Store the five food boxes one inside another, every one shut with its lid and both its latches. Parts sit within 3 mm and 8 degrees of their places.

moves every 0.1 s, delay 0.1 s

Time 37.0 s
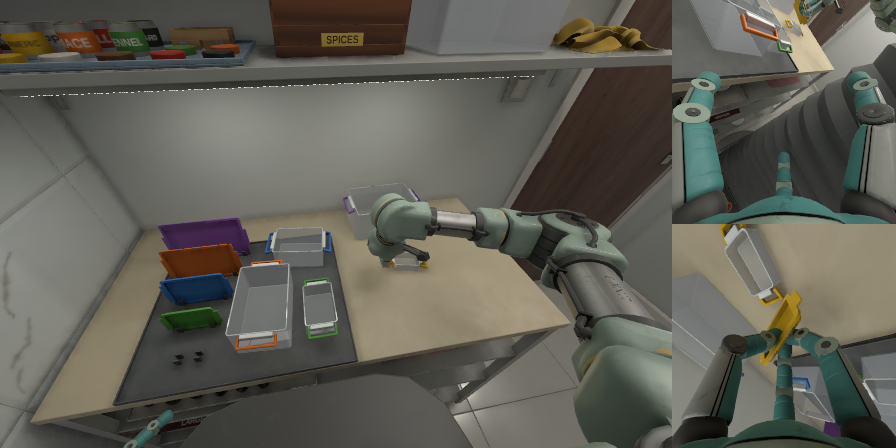C542 R533631366508590543417530452000t500490646i506504646m495504646e595574322 L439631260569532564544410498142t500582647i571459647m429459647e413602154

R530511494518469479500
R529511494518470478500
R529510495518472477500
R529510495518473477500
R528510495518474476500
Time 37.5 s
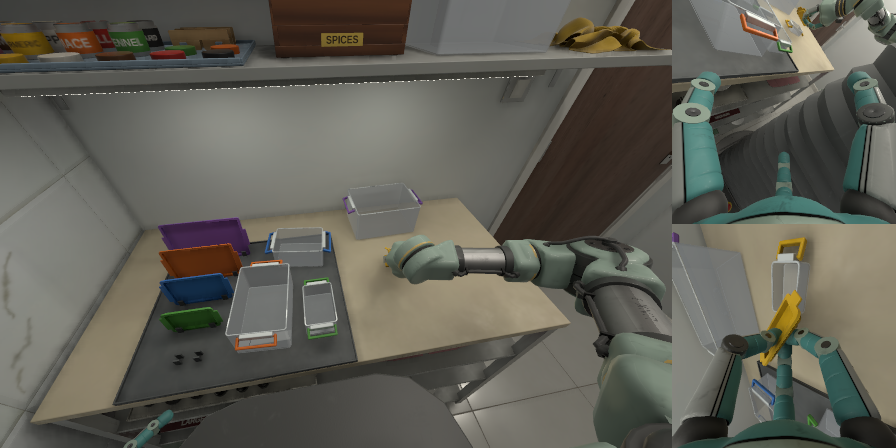C542 R545636365509574566455563436000t500490646i506504646m495504646e607580312 L439631260569532564544410498142t500582647i571459647m429459647e413602155

R527510495518475477500
R523508496515479480500
R518506496512484485500
R511503498508490491500
R505501498
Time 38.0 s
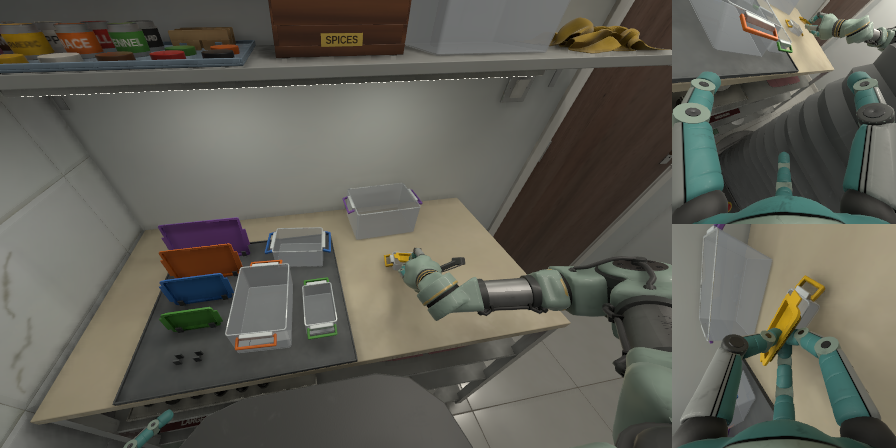C542 R554639364505557582494582444000t500490646i506504646m495504646e616582303 L439631261569532564544410498142t500582647i571459647m429459647e413602155

hold
hold
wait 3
R500504504
R500510509
R499517512501500501500
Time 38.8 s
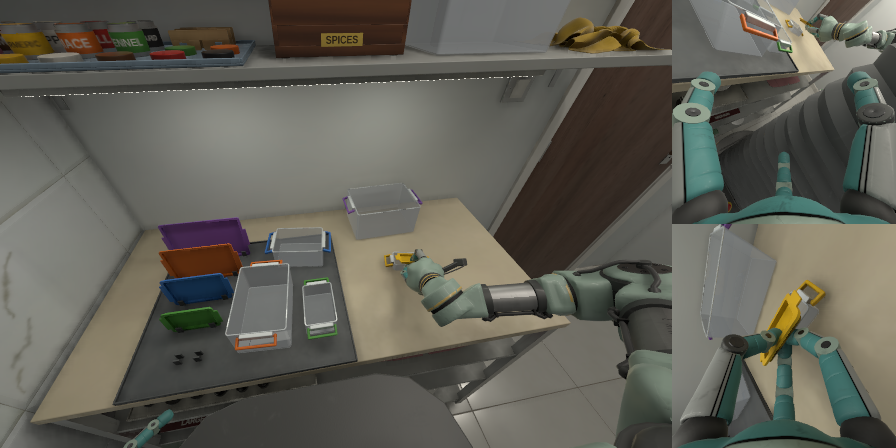C542 R555639364504554584497584446000t500490646i506504646m495504646e617582301 L439631261569532564544410498142t500582647i571459647m429459647e413602155

R499519513
R499518509
R499515505
R499512502
R499509500
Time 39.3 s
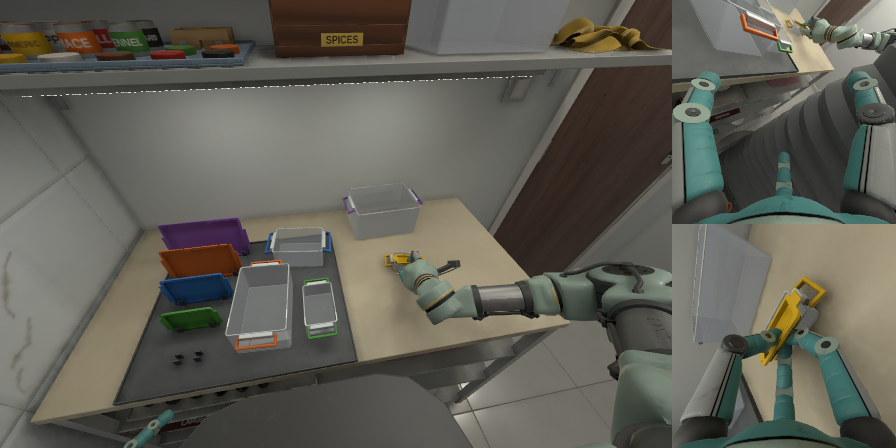C542 R555646369504554584496584446000t500490646i506504646m495504646e614585303 L439631261569532564544410498142t500582647i571459647m429459647e413602155

hold
hold
hold
hold
hold
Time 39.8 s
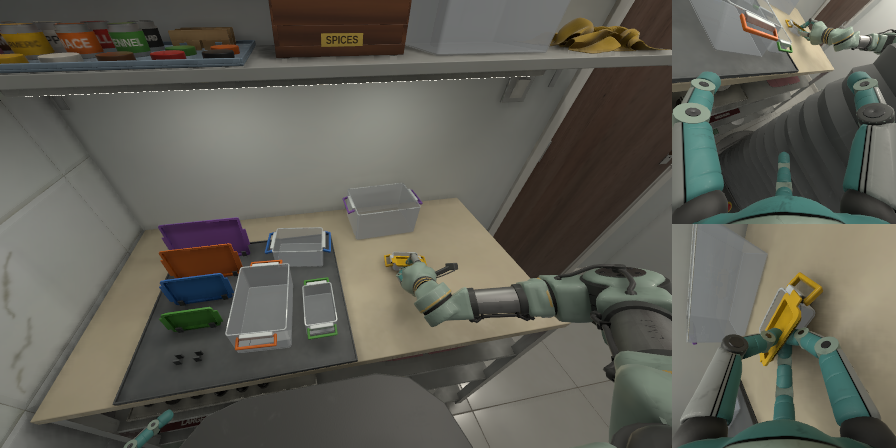C542 R555649369503553584496584447000t500490646i506504646m495504646e613586303 L439631261569532564544410498142t500582647i571459647m429459647e413602155

Ri478487482
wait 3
R500500500t500515491i481489485m520488484
R500501501t500501497i496497495m504497494
R500502502t500486500i514507500m486507499
R500502502t500481501i520511501m479511501
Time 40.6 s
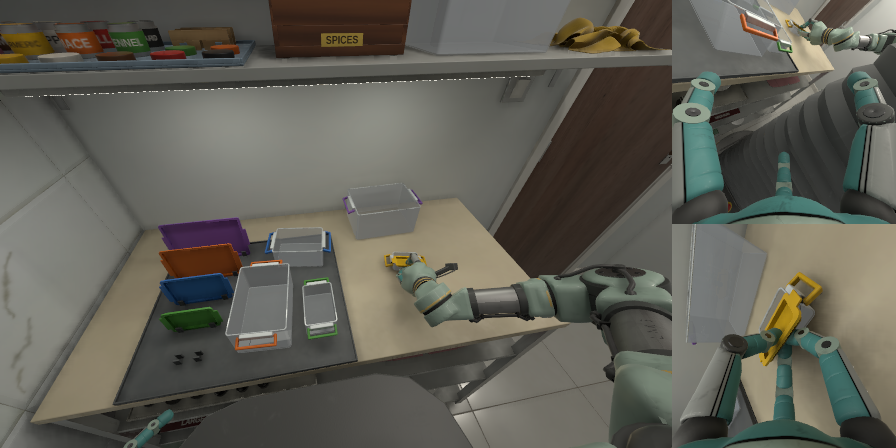C542 R555649369503554584496584447000t500489645i506504645m495504646e613586303 L439631261569532564544410498142t500582647i571459647m429459647e413602155

R500501503t500481501
R500500502t500491501
R500500502t500498500
R500500501
R500501501t500501500
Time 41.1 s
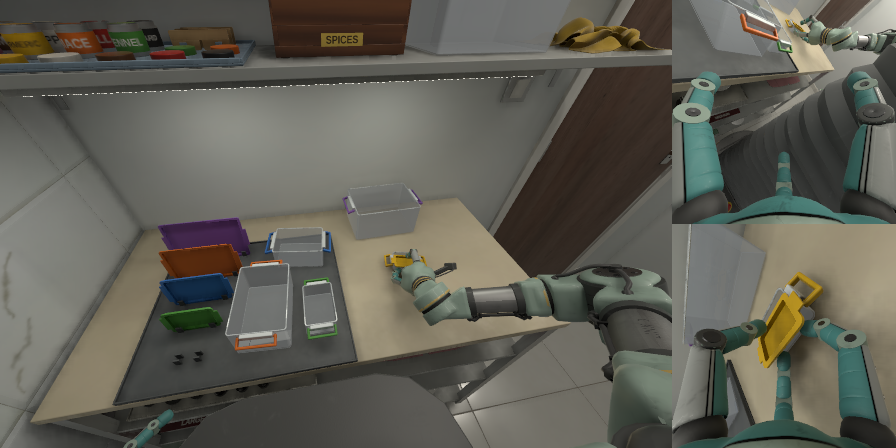C542 R555650370503554584496584446044t500469646i526515646m474515647e613587303 L439631261569532564544410498142t500582647i571459647m429459647e413602155

R500502500
R500502500
R500501498
R500499491
R500498483
